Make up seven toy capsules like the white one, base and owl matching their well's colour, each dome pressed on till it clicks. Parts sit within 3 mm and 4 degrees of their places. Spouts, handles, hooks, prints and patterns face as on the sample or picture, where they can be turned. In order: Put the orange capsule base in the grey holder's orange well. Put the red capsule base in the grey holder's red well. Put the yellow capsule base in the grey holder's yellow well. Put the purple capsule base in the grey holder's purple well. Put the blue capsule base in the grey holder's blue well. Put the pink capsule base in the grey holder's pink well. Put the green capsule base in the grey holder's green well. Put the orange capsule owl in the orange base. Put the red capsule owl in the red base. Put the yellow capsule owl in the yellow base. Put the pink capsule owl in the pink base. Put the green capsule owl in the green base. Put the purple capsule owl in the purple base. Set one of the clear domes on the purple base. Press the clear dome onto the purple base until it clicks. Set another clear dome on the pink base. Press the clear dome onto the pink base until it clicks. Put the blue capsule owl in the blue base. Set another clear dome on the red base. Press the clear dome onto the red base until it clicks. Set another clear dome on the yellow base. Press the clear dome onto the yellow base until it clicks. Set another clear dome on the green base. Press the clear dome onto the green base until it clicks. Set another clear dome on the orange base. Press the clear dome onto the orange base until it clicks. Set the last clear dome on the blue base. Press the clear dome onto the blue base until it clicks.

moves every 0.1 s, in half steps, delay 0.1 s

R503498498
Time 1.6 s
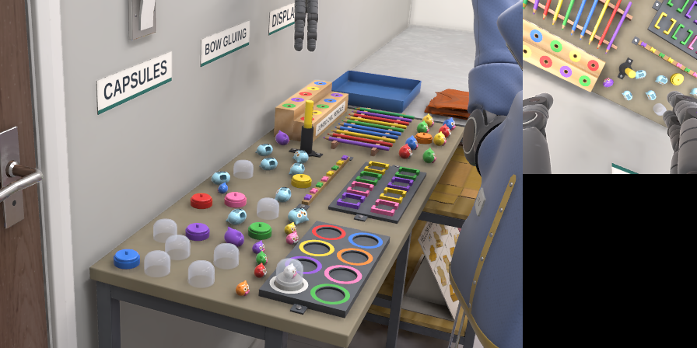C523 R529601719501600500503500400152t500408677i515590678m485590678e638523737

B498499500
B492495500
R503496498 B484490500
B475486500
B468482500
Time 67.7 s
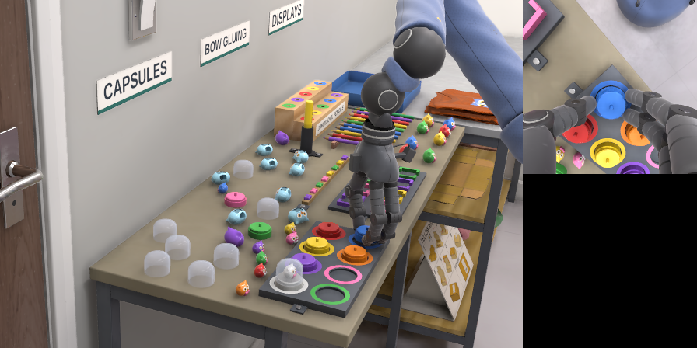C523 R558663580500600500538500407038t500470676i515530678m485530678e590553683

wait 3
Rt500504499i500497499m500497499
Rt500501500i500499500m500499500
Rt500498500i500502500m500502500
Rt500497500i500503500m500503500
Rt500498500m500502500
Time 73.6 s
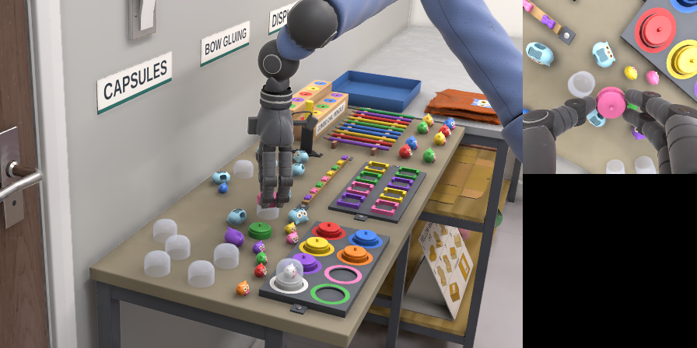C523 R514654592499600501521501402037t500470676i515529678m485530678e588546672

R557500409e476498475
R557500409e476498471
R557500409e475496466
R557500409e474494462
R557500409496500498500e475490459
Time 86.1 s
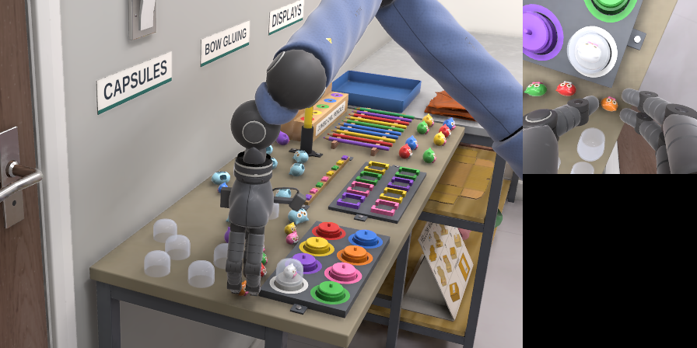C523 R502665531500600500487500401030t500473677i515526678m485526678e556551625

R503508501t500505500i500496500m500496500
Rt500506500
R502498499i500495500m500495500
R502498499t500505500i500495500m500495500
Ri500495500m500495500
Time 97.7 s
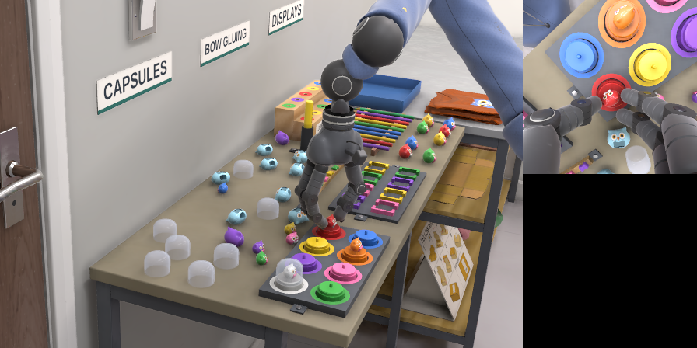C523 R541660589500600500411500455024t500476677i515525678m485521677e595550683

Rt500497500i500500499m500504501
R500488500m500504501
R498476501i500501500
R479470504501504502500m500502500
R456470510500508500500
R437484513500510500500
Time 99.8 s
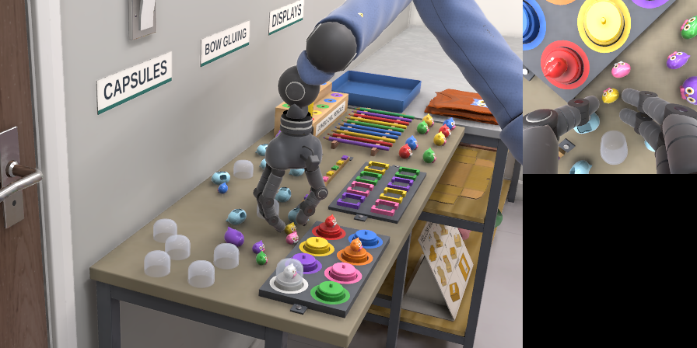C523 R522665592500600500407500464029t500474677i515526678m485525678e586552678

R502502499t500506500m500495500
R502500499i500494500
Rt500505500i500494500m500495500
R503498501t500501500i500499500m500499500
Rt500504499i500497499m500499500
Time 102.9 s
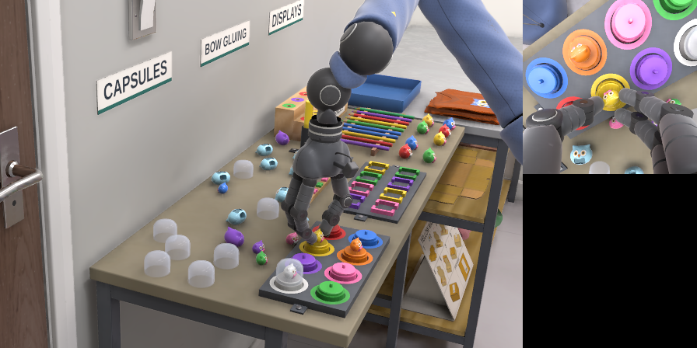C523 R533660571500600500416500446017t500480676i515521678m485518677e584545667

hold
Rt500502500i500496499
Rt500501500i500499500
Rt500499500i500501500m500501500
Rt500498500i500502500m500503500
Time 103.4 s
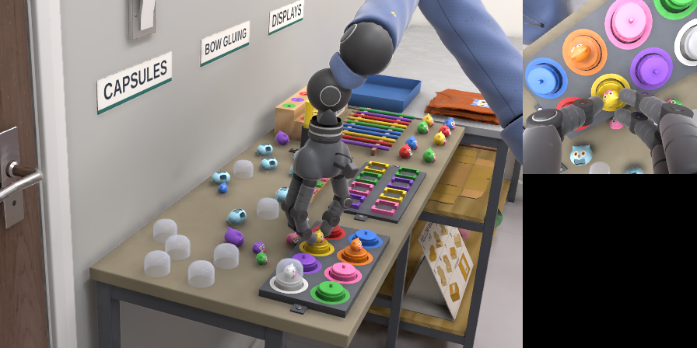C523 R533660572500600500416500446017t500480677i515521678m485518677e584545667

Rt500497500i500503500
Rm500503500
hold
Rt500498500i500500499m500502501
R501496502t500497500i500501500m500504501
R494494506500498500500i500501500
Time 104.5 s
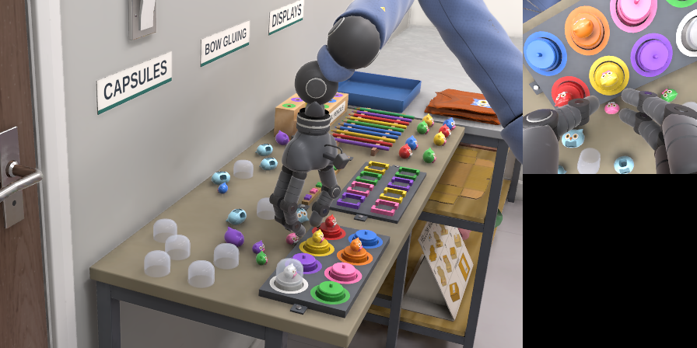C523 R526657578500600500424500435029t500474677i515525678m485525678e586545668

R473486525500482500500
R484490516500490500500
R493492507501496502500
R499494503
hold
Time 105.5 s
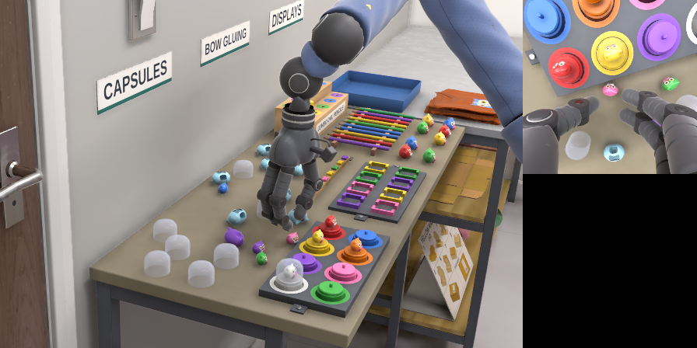C523 R522660582500600500431500428029t500474677i515525678m485525678e585546669

R502532499e483514499
R503524501
R503516501500500500500
R503506501t500505500i500496500m500496500
R503502501t500506500i500495500m500495500
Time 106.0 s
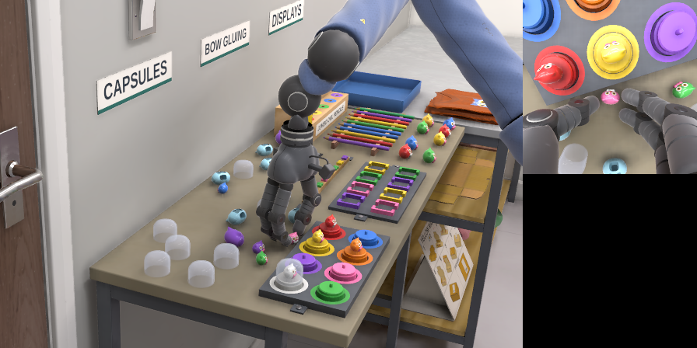C523 R522666581500600500431500428028t500474677i515525678m485524678e583548669

Rt500506500i500495500m500495500
Rt500505500i500495500m500495500
Rt500502499i500498499m500499499
Rt500503498m500499499
Rt500505498i500495498m500498499
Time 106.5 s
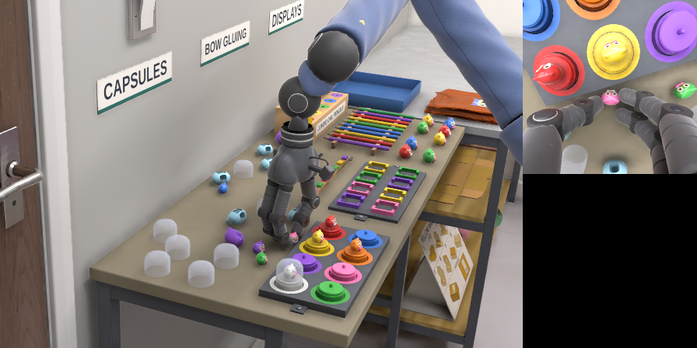C523 R522667582500600500431500428018t500479677i515522679m485519678e582548669

Ri500495499
R502488499t500504499
R503476498
R507456493500496500500
R512440485500492500500
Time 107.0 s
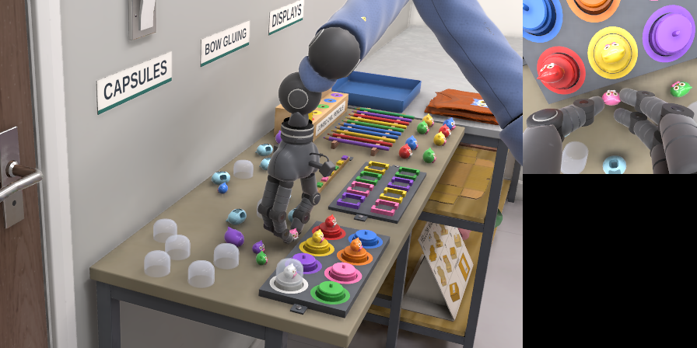C523 R522662581500600500432500427016t500481676i515522679m485517677e584546668

R523438463500488500500
R534448443500482500500e496486476
R542466426500476500500e476504478
R546482418500474500500e472500468
R550490413500474500500e474492457
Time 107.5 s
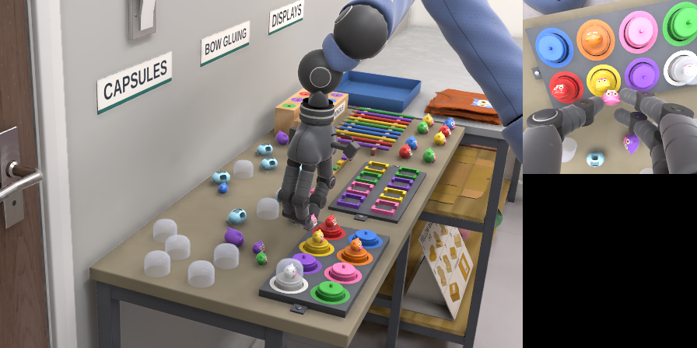C523 R531651565499600500446500416016t500481676i515522679m485517677e584541661

R550494413499476498500e457510464
R545500424499480498500e456516470
R535506441499486498500
R527508461497490499500
R514510478
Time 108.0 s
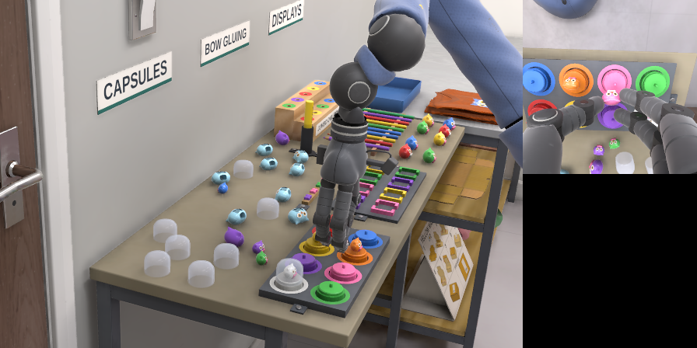C523 R541652548500600501460501408016t500481676i515522679m485517677e578541651

R506508494
hold
hold
hold
R503508501t500502500i500494498
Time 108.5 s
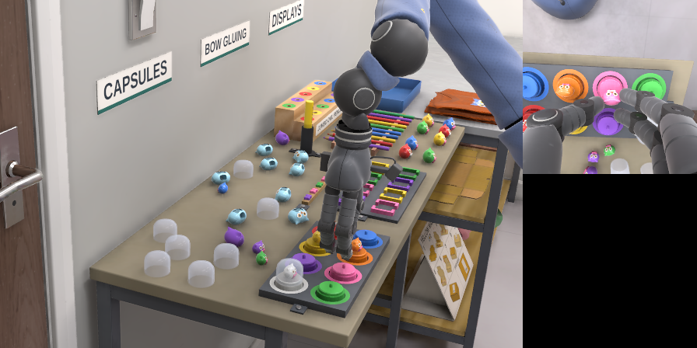C523 R542653547500600500461500408016t500481676i515522679m485517677e576541650

R502518503500502500500
R502524503
R504522502
R503516501
R502508499
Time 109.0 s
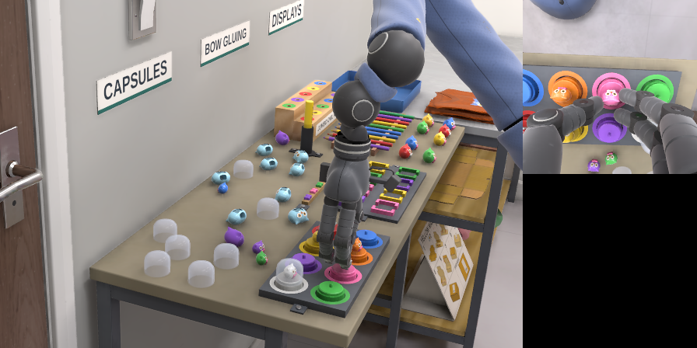C523 R542659547500600500460500408017t500480677i515521678m485517677e574544651

R502502499
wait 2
Rt500502499i500497499
Rt500501500i500499500
Rt500498500i500502500m500502500
Rt500497500i500503500m500503500
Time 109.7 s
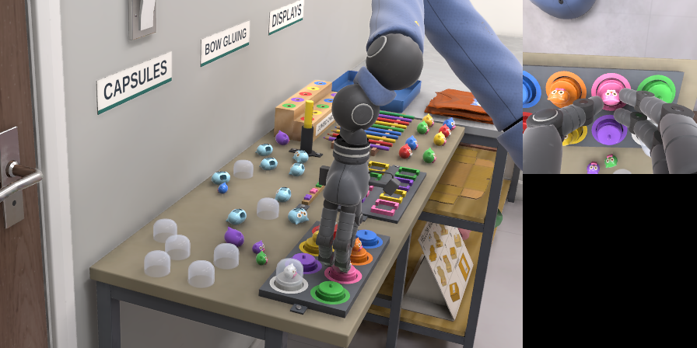C523 R542660547500600500460500408018t500479677i515522679m485517677e573544651

Rt500496500i500504500m500504500
hold
Rt500497500i500499500m500503501
Rt500499500
R501492502t500497500i500501500m500505501
R495484503t500498499
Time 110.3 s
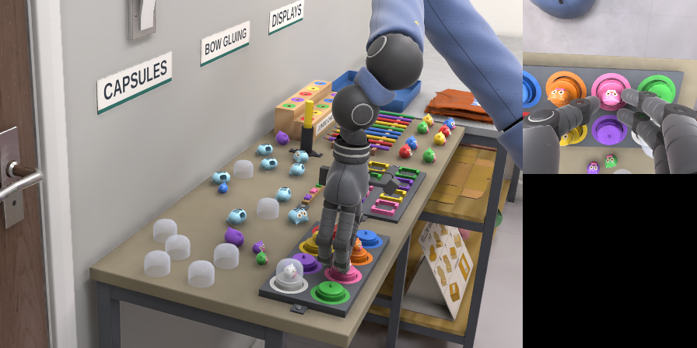C523 R542660547500600500460500408026t500475677i515524678m485521678e573544651

R475478509500498500500
R450480519501494502500
R425484528501492502500
R408484535500490500500
R406484536500490500500t500502500i500497499m500498500
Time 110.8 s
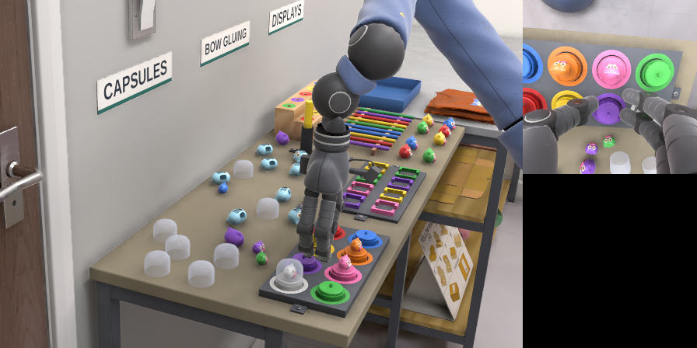C523 R529655552500600500465500407031t500473676i515526679m485526678e574544651

R416488532501492502500t500503499i500496499m500497499
R436494523502494503500t500501500i500498500m500498500
R462504516m500501500
R484508508m500501500
R497504502501500502500
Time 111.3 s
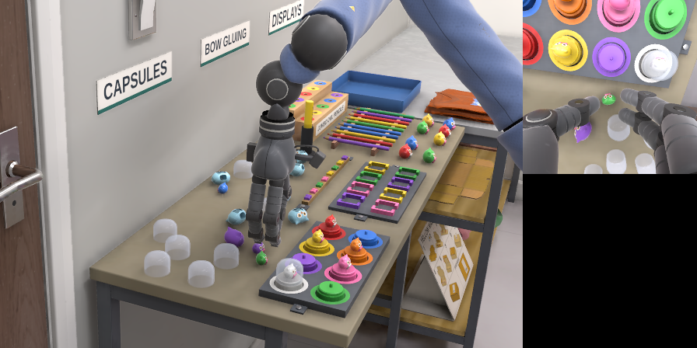C523 R511655558500600500470500405027t500474676i515524678m485524678e572544649

hold
hold
R503496501
R501502502
R501514502
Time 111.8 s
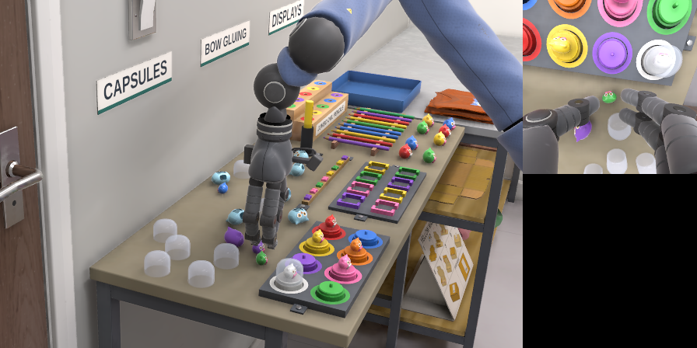C523 R510655558500600500470500405028t500474676i515524678m485524678e572544648

R502524499
R502532499
R502532499
R503528501
R504520499
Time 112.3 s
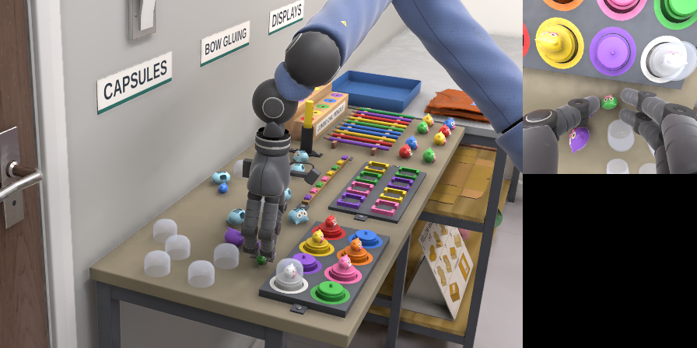C523 R510664558500600500470500405028t500474676i515524678m485524678e568548649

R504510499
R503504501t500504500i500494499m500496500
hold
Rt500504500i500494500m500496500
R502498499t500504500i500495500m500496500
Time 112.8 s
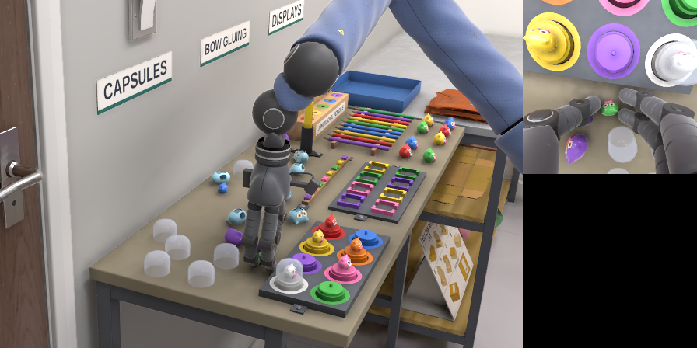C523 R510667558500600500470500405022t500477676i515521678m485522678e567549649

Rt500504500m500496500
Rt500501500m500496500
Rt500501499m500499499
R503492501t500502499
R503482501t500504499i500498499m500498499
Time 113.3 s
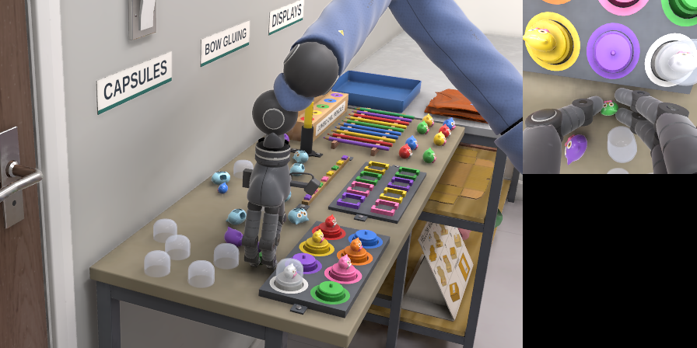C523 R510667558500600500470500405016t500479676i515516678m485520678e567549649

R505464497500502500500
R511444491500504500500t500502500m500496500
R525436476500508500500m500496499
R542438455500514500500
R555450439500520500500t500502499
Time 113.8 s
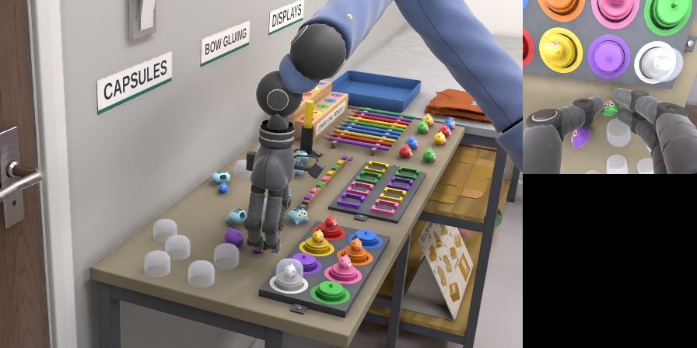C523 R514655554500600500465500406015t500480677i515514677m485520678e572543646

R566468429500522500500
R568482425499522498500
R571492423499522498500e478504467
R566500429499520498500e465520473
R556510441499516498500e468520473
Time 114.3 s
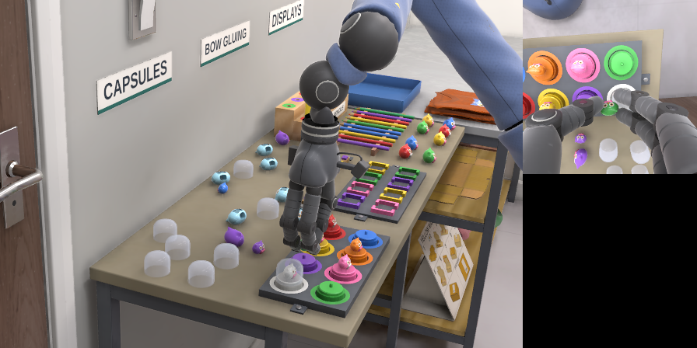C523 R532649536499600501447500415015t500480676i515514677m485520678e570541637

R540516456499512498500e477514480
R523516477e482512491
R511514491497502499500e486512500
R503506498497502499500
hold
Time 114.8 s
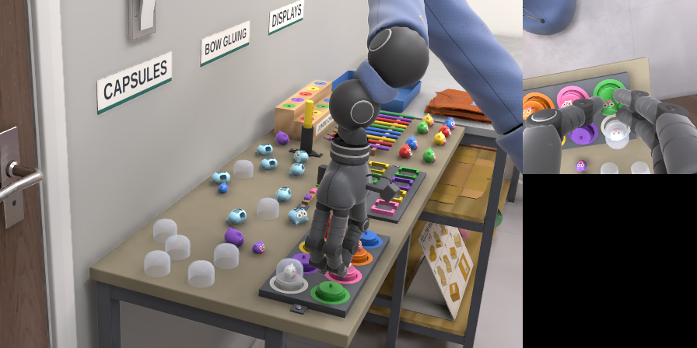C523 R539653528500600500441500419015t500480676i515514677m485520678e567542633

R503496501
hold
R503502501
R502514499500504500500
R500522500
R500524500500502500500
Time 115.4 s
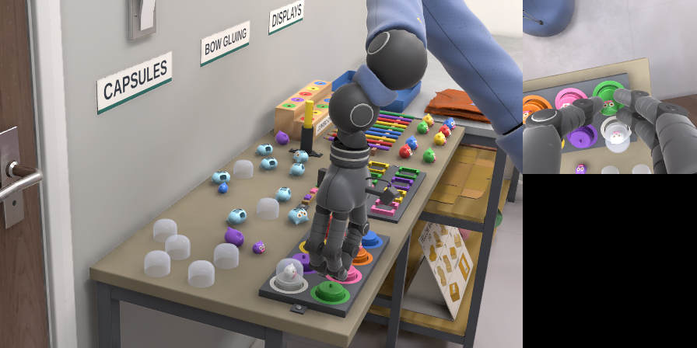C523 R539655528500600500440500420015t500480676i515514677m485520678e566543633

R503518501
R504510499
R503504501
hold
hold
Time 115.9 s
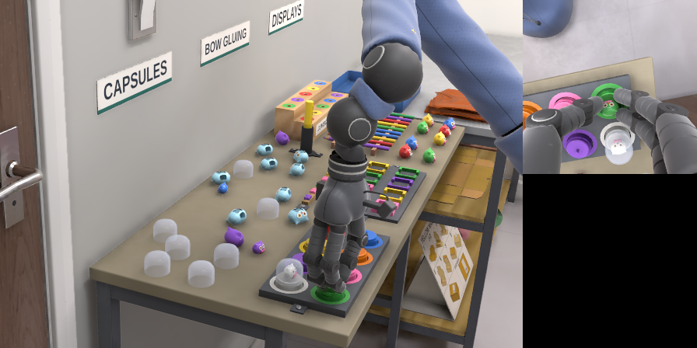C523 R539660528500600500439500421015t500480676i515514677m485520678e564546633

hold
Rt500501499m500498499
Rt500501500m500499500
Rt500498500i500502500m500502500
Rt500497500i500503500m500503500
Rt500497500i500504500m500503500
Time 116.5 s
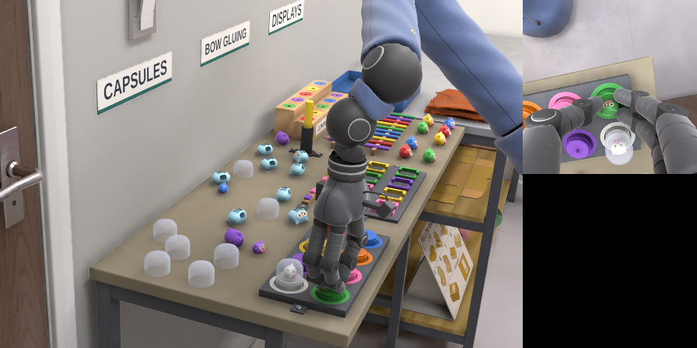C523 R539660528500600500439500421017t500479676i515515677m485521678e564546633

Ri500504500
Ri500505501m500501500
Rm500499500
R503492501t500497500i500506501m500502500
R503480501
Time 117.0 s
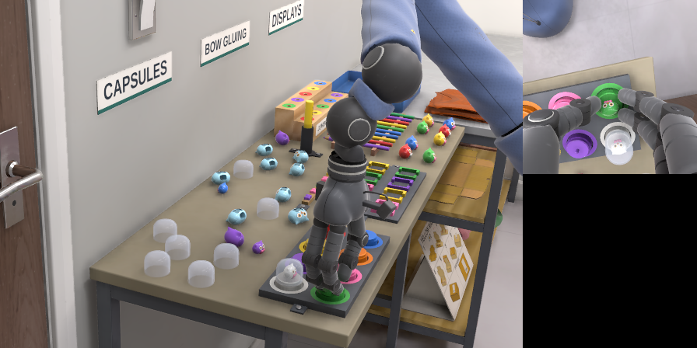C523 R539660528500600500439500421023t500476676i515521678m485523678e564546633

R495466511500494500500t500497500i500504500
R485456527500486500500
R469460550501476502500m500501500
R452472573501464502500
R444484586501456502500
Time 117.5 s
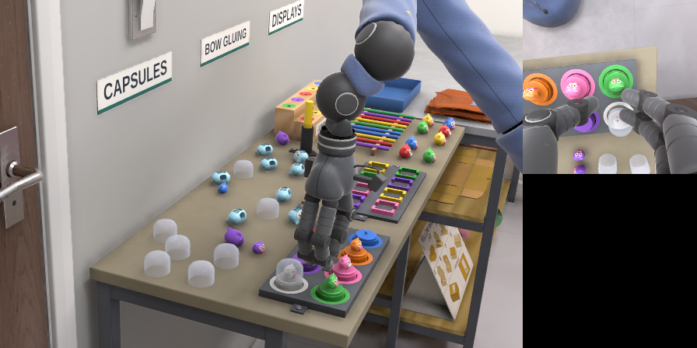C523 R533651536500600500450500413029t500473676i515525678m485525678e568543638

R441492592503452501500
R441496592503450501500
R440496591503450501500
R444502586502456503500
R452512573502466503500
